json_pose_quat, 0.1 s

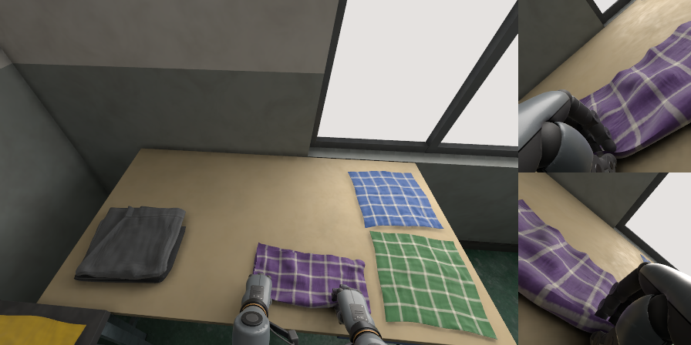R 360 -197 770, 25 0 -97, 97 0 25, 7, tips 17 37 122, 25 60 124, 6 62 124, -14 58 121. L 369 15 766, 13 0 -99, -99 0 -13, 1, tips 18 -43 120, 25 -58 123, 6 -62 123, -14 -60 121. Base. Head 5 45. Camera 152 8 1502, 69 6 -72, 9 -100 0
{"right": {"position": [0.360, -0.197, 0.770], "rotation": [0.089, 0.702, 0.700, 0.091], "gripper": 0.007, "thumb": [0.017, 0.037, 0.122], "index": [0.025, 0.060, 0.124], "middle": [0.006, 0.062, 0.124], "ring": [-0.014, 0.058, 0.121]}, "left": {"position": [0.369, 0.015, 0.766], "rotation": [0.047, -0.706, 0.706, -0.047], "gripper": 0.001, "thumb": [0.018, -0.043, 0.120], "index": [0.025, -0.058, 0.123], "middle": [0.006, -0.062, 0.123], "ring": [-0.014, -0.060, 0.121]}, "base": [0.000, 0.000, 0.000], "head": [0.086, 0.785]}

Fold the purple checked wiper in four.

{"right": {"position": [0.360, -0.198, 0.770], "gripper": 0.002, "thumb": [0.017, 0.041, 0.121], "index": [0.025, 0.058, 0.123], "middle": [0.006, 0.060, 0.123], "ring": [-0.014, 0.057, 0.121]}, "left": {"gripper": 0.000, "thumb": [0.019, -0.051, 0.117], "index": [0.024, -0.053, 0.121], "middle": [0.006, -0.059, 0.122], "ring": [-0.014, -0.058, 0.121]}, "head": [0.088, 0.785]}
